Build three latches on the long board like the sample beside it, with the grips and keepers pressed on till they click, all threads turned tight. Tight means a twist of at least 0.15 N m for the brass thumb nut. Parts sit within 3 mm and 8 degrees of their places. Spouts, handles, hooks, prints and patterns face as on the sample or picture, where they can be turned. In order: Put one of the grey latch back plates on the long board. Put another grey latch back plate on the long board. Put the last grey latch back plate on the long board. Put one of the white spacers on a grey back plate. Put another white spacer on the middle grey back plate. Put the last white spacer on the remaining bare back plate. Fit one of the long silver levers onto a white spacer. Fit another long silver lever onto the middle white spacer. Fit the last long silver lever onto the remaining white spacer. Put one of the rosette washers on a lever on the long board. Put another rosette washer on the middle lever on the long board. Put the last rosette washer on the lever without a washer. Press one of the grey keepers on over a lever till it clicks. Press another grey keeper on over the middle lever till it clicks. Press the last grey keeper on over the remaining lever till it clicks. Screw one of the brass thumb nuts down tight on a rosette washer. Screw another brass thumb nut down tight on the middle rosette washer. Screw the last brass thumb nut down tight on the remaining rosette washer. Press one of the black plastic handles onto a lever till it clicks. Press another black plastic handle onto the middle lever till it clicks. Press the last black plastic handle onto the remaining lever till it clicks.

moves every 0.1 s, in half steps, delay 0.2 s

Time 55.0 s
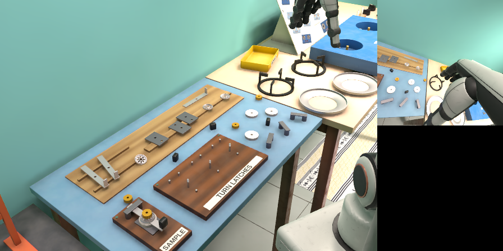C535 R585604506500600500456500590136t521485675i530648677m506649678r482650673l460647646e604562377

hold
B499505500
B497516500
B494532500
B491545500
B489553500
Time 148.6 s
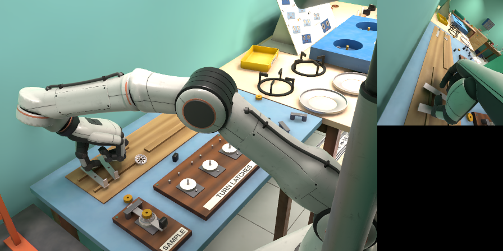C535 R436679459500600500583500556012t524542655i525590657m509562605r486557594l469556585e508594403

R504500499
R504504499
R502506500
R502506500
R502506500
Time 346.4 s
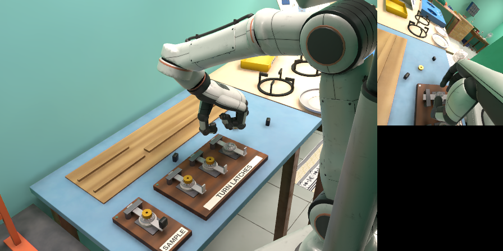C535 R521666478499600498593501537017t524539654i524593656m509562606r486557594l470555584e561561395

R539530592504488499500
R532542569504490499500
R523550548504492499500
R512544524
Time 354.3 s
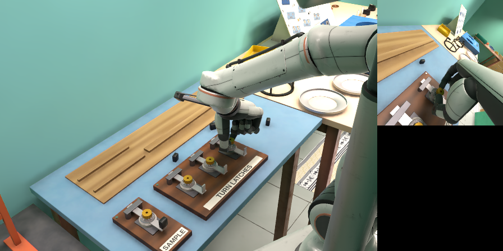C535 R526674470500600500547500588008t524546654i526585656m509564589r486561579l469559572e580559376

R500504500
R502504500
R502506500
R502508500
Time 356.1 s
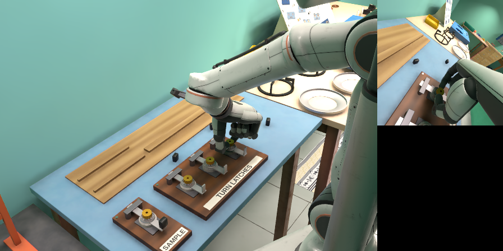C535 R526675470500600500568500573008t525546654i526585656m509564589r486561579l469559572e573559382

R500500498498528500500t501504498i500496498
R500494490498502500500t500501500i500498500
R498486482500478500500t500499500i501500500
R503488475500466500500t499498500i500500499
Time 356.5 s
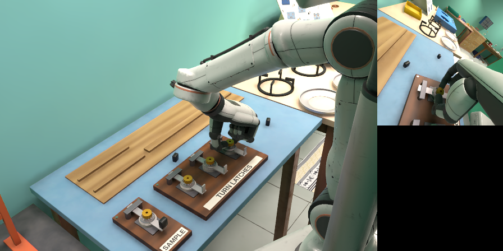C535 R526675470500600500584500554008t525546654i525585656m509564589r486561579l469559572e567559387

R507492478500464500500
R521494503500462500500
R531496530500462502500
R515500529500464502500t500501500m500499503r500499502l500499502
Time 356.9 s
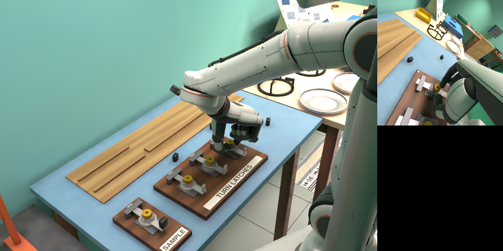C535 R527674466500600499572500570011t525545654i525590657m509564589r486561579l469559572e575559380

R489498517502466500500i500501500m500499508r500498506l501498505
R474498514502480500500m500499508r500499505l500499504
R471498517t502503500m500499506r500500504l500500503
R476500522r500499503l500500502
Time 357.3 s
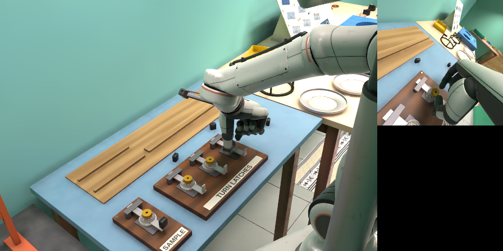C535 R529673470500600499550501586011t523543655i525587656m509563593r486560582l469558575e580559375

R484502520502500500500t502505499r500499502
R482500494l501499501
R480500467l501499501
R498500472500500502500t499500500m500500502r500499502l501500502
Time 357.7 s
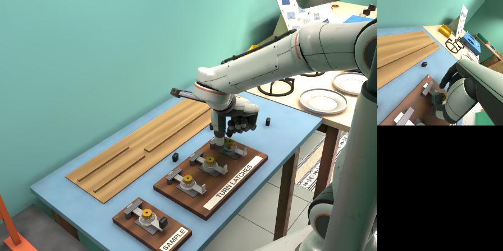C535 R523673474500600500548500588009t525545655i525588656m509562599r486558587l469558578e576559379

R518500488t499499500m500500503r500500503l500500502
R531500493t499498500m500500503r500500503l500500502
R535502484m500500503r500500503l500499502
R527502475i500496499r500499502
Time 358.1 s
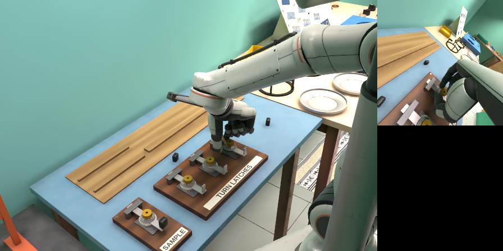C535 R522673470500600500547500588008t525547654i525590657m509562601r486558589l469557580e578559377

R522502479l501499501
R522500505i500495499l501499501
R523500532i500496499
R507500529i500499500m500500501r500500501l501500501
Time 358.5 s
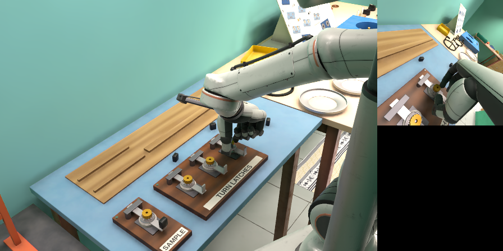C535 R528673466499600500547500588009t524545654i525590657m509562603r486557592l469556582e583559372

R486500511i500501500m500500502
R471498509t502502500
R469500515
R476500522t503504499
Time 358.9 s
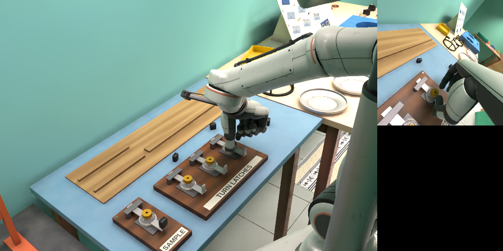C535 R529674470499600499547501588010t522543655i525587656m509561604r486557593l470556583e581559374

R484500520t503505499
R482500494
R480500467t501503499
R495500470t499500500l500500501
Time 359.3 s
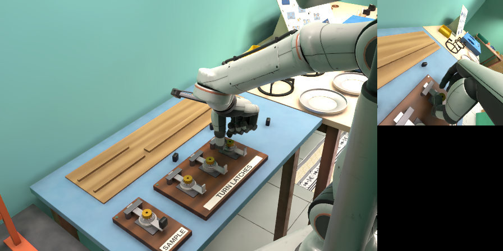C535 R523674474500600500547500588009t525545655i525588656m509561605r486557593l470556584e576559379

R518500488t499499500r500500501
R531500491t499498500
R535500482
R527502475i500496499
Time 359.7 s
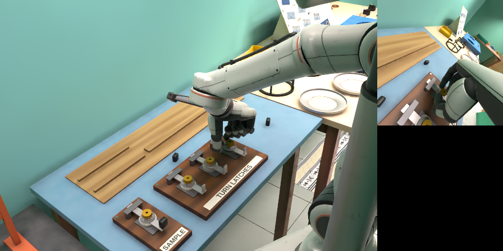C535 R522673470500600500547500588008t525547654i525590657m509562605r486557593l470556584e578559377

R522502479
R522502505i500495499
R522502532
R505500530i500499500
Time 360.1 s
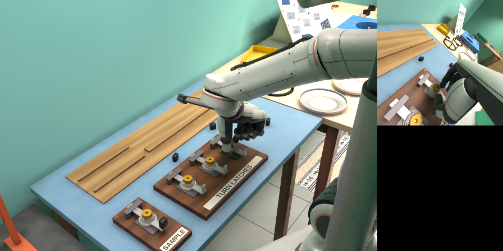C535 R528673466499600500547500588009t525545654i525589657m509562605r486557594l470556585e583559372

R486498511i500501500
R471498509
R469500515t502503500
R476500522
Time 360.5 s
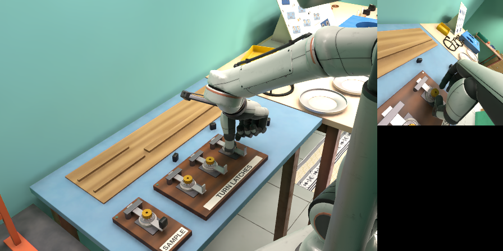C535 R529674470499600499548501588010t523543655i525587656m509562605r486557594l470556585e581559374

R484500520t503505499
R482500494
R480500467t501504499
R495498470t499500500
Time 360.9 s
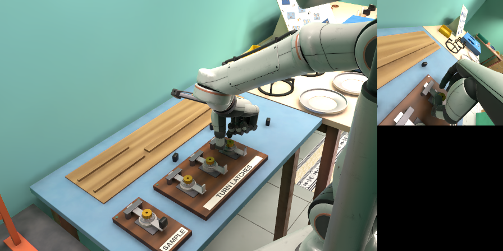C535 R523674474500600500547500588009t525544655i525588656m509562605r486557594l470556585e576559379

R516498488t499498500
R531500493t499498500
R537502483
R527502475i500496499
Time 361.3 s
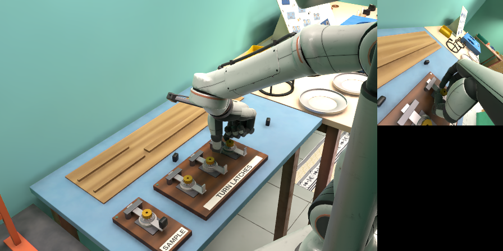C535 R522674470500600500547500588008t525546654i525590657m509562605r486557594l470556585e578559377

R520502479
R522500505i500495499
R523500532
R507500529i500499500
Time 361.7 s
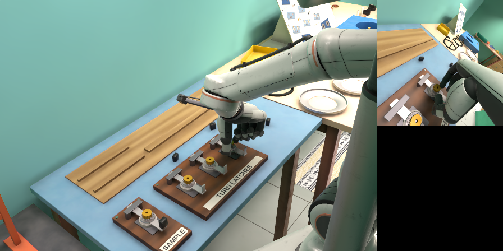C535 R528674466499600500548500588009t525545654i525589657m509562605r486557594l470556585e583559373

R484500512i500501500
R471498509
R469500515t503503500i500501500
R476500522
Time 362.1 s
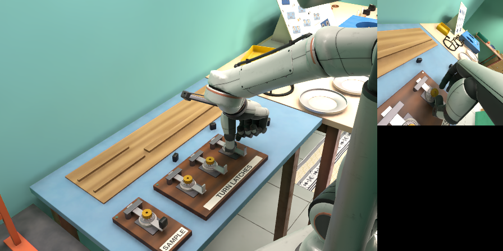C535 R529674470499600499548501588010t522543655i525587656m509562605r486557594l470556585e581559374

R482500520t503505499
R483500496
R480500467t500503499
R495498470t499500500
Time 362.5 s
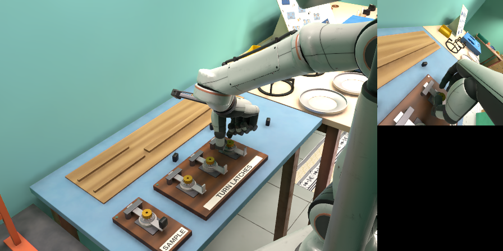C535 R523674474500600500547500588009t525545655i525588656m509562605r486557594l470556585e576559379

R516500490t499499500
R527500502t499498500
R527500502
R517500502i500498499
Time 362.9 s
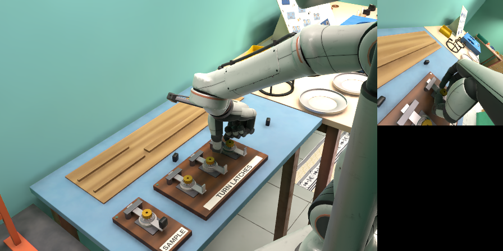C535 R522674470500600500547500588008t525547654i525589657m509562605r486557594l470556585e578559377

Ri500499500
hold
hold
R504498489
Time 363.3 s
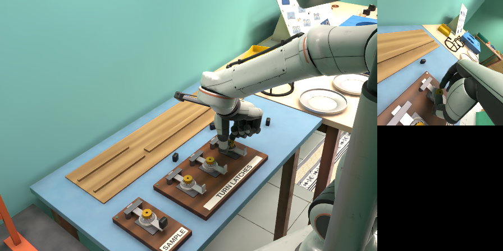C535 R526674470499600500547501588008t524545654i525588657m509562605r486557594l470556585e579559376

R508498480500500498500
R511498475
R514500479i500498499
R520502506
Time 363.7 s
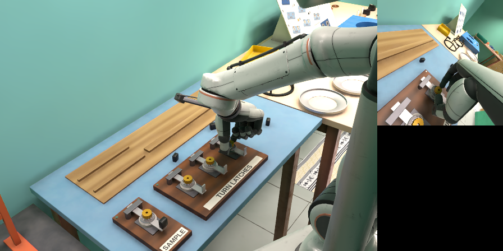C535 R527674468500600500547500588009t524545654i525590657m509562605r486557594l470556585e581559375

R522500532i500497498
R507500529i500499499
R486498509i500499500
R473498508t502502500i500500501
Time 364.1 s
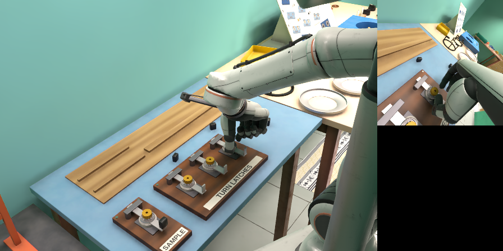C535 R530674470500600499548501588009t524544655i525588656m509562605r486557594l470556585e582559373

R471500517
R476500522t502503500
R482502520
R480502494t502505499
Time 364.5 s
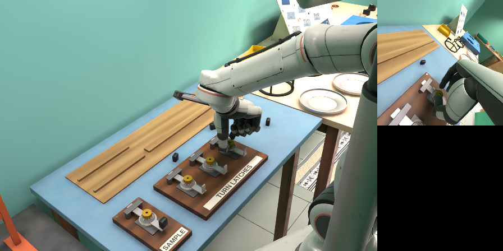C535 R525674472500600499547500588011t523542655i525588657m509562605r486557594l470556585e578559377

R478500468t501504499
R495498470t500500499
R518498490t499499500
R531500493
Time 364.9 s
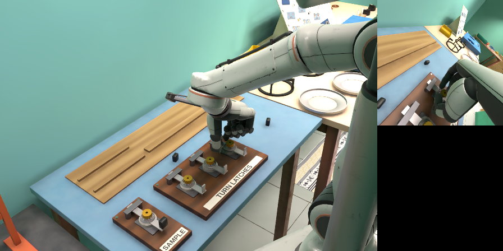C535 R521674470501600500548500588006t525547655i525588657m509562605r486557594l470556585e576559379

R535500482
R529500475i500496498
R521502477
R523504503i500495498
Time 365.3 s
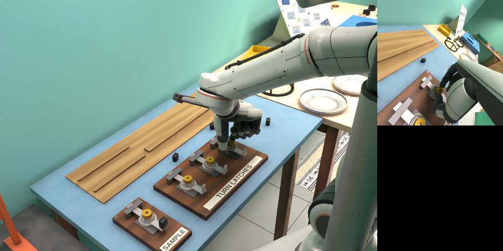C535 R526674468500600500547500588009t525546655i525591658m509562605r486557594l470556585e580559375

R523500532
R507500529i500499500
R486500509i500501501
R474498502
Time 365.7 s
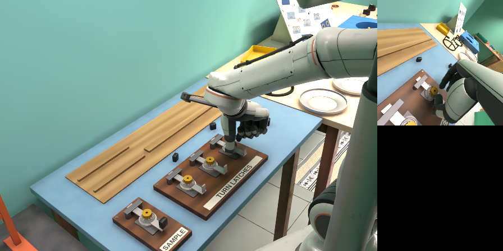C535 R530674470500600499548501588008t524545655i525587656m509562605r486557594l470556585e582559373

R473498500
Rt503501499
R496500499
Rt500501500
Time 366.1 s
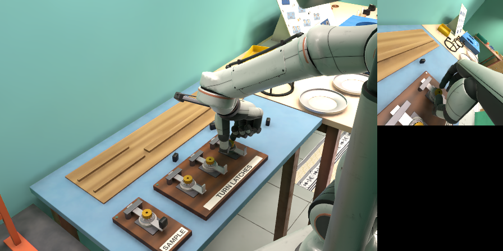C535 R526674470501600500548500588008t524545655i525588657m509562605r486557594l470556585e579559376

Rt499500500
Rt499502500i500497500
R502498502t499504500i500495500
R502496502i500499500
R500496502500502500500t501502499i501496498
R500498502500504500500t501503498m500500498r500500498l501500498
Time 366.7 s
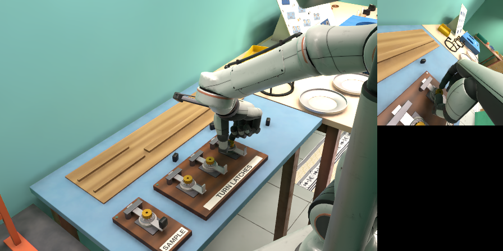C535 R526674470500600500548500588006t524547655i525586657m509562605r486557594l470556585e579559376

R502500502500506500500t501504498i501496498m500500497r500500497
R502500500500508500500t501506498i500496499m500500496r500500496l500501497
R500500500500512500500m500500496r500501496l500501497
R500500500500514500500t501507497i500495498l500501497
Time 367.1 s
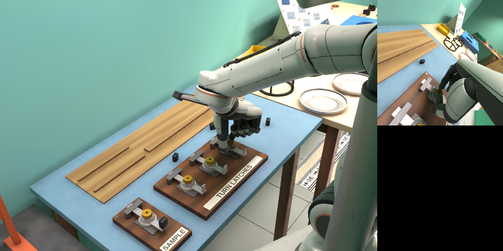C535 R526674470500600500550500587005t524546655i526584656m509562603r486557592l470556583e578559377

R502500500500518500500t502508497i501494498m500501496r500501497l500501497
R502500500500520500500t503509496r500501497l500501497
R502500500500522500500m500500496r500501496l501501497
R502500500500522500500t503510495i501493497m500500496r499501496l501501497
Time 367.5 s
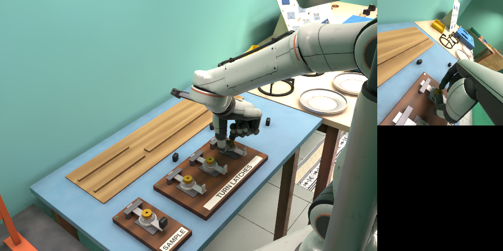C535 R525674471500600500559500581005t523547655i525584656m509562598r486558588l469557579e576559379

R500500500500522500500t503511495i501492497
R500500500498522500500m500501498r499501498
R500500500498522500500t503512494i501491496m500501498r500501498l500500499
R502500500500522500500m500501498l500500498
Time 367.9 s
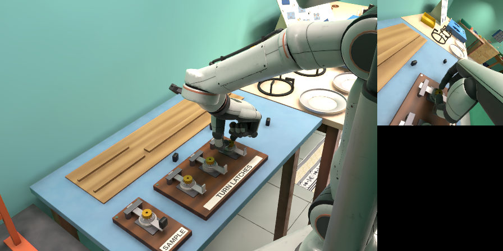C535 R526674470500600500571499570005t523547655i525584657m509563593r486559583l469559575e572559383

R502500498500522500500t504513494i502490496m500500498r500501498
R500500498498522500500t504514493i502490495
R500500500498522500500t504515493i502489495l501500500
R500500500500522500500m500500501r500500501l501500501
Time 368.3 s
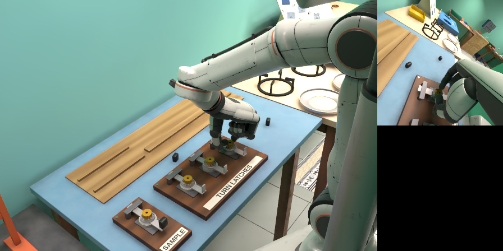C535 R526674470500600500582500558006t523547655i525584657m509564591r486560581l469559573e568559386

R500500500500522500500t504516492i502488494m500500502
R500502500500522500500r500500501l501500501
R502502500500522500500t505517492i502487494
R502500500498522502500t505517491i502486494
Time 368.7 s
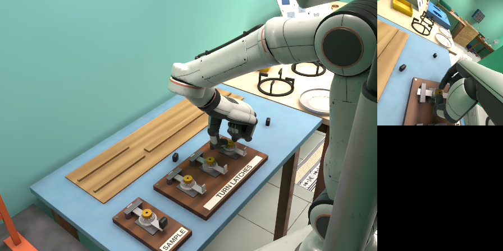C535 R526674470500600500590500544006t523547655i526584657m509563591r486560582l469559574e565560390

R502500500498524502500
R500502498500524500500t506519490i503485493
R500502498500522500500
R500500500500520500500
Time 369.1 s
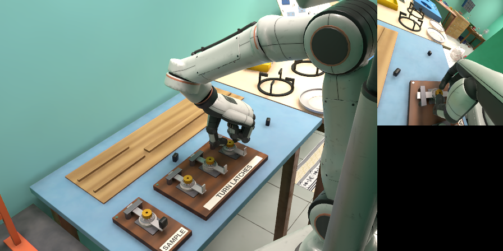C535 R526674470500600500596500528006t522547655i525584657m509563592r486560582l470559574e562561393

R500502500500516500500t506520489i502484492m500500499r500500499
R500502500498512500500
R500500500498510502500t507522488i502483491l500500499
R500500500500508502500
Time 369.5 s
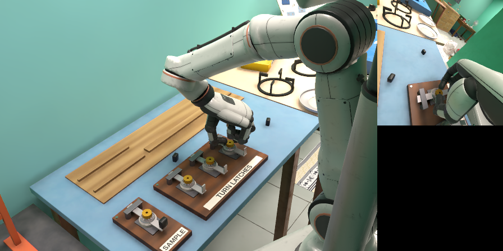C535 R526674470500600500599500514005t522547655i526585657m509563592r486560582l470559574e559562396

R502500498500508500500
R502500498500508500500t508523487i504481491m500500499r499501499
R500500498500508500500
R500500500500508500500t508524486i503481490m500501498r500501498l500501499
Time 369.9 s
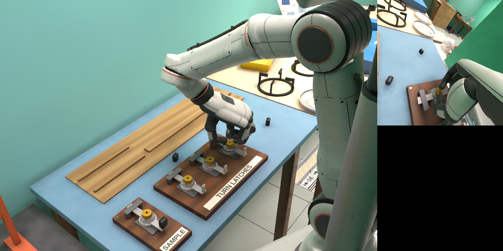C535 R526674470500600500600500508006t522547655i525585657m509563591r486560581l469559574e558562398

R500502502500508500500
R500502502500508502500
R500500500500508502500
R500500500500508500500
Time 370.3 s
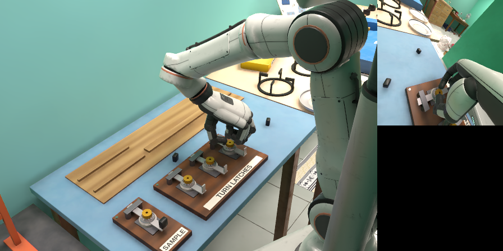C535 R526674470500600500600500502006t523547655i526585657m509564589r486561580l469560573e557563399

R500500500500508500500
R500500500500508500500
R500502500500508502500
R500502500500508502500
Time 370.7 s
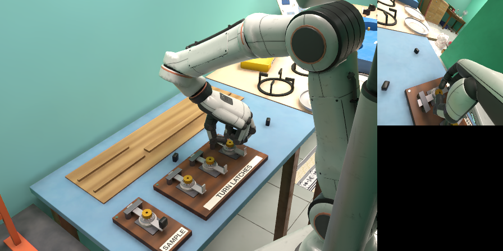C535 R526674470500600500600500497006t523547655i526585657m509564589r486561580l469560572e556563400

R502498500500498500500
hold
hold
hold
